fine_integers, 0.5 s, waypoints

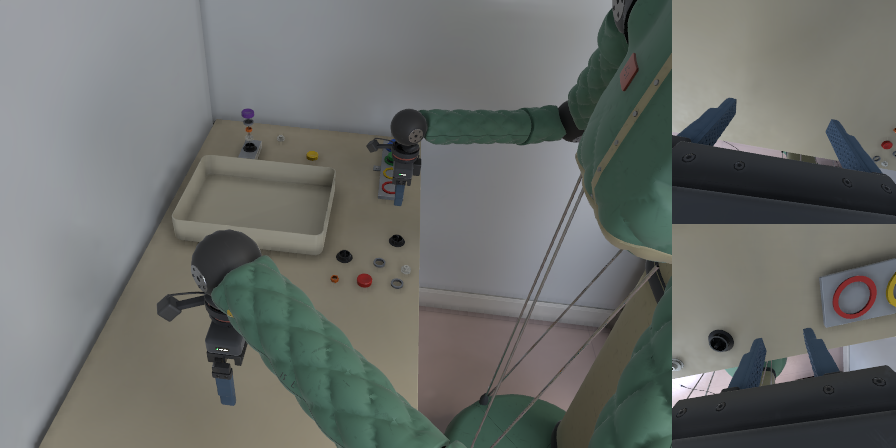R 477 -355 869, 0 0 -100, 0 -100 0, 47. L 716 369 1075, 0 0 -100, 0 -100 0, 110. Base. Camera 543 867 1803, 6 -75 -65, -99 -12 4
47693,-35507,86916,31378,-19,22,4676,71611,36853,107527,31406,-3,-37,11000,0,0,0

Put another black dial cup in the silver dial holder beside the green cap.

46958,-24478,85129,31412,-13,8,4676,71606,36952,107484,31410,-3,-39,11000,3,3,3
